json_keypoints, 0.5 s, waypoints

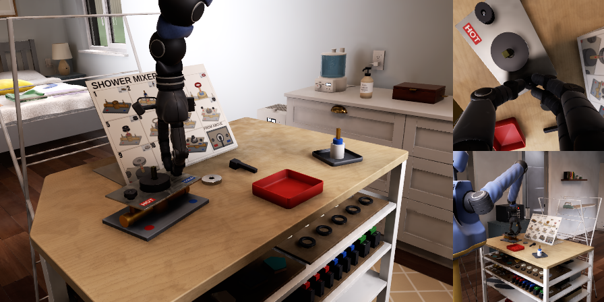R 779 42 96, 2 -1 -100, 78 -62 2, 10, tips 0 -17 175, 15 15 177, -15 16 177. Camera 233 694 420, 50 -80 -33, -85 -52 -4
{"arm": {"points": [775.9, 43.3, 215.8, 767.1, 51.4, 95.4, 790.3, 32.9, 96.2], "thumb": [0.0, -16.8, 175.3], "index": [15.2, 14.7, 176.5], "middle": [-15.2, 15.9, 177.1]}}

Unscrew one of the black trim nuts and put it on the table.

{"arm": {"points": [778.8, 45.4, 224.2, 773.4, 62.2, 103.6, 787.0, 22.3, 104.8], "thumb": [0.0, -23.2, 176.3], "index": [15.2, 22.9, 178.2], "middle": [-15.2, 22.3, 178.1]}}
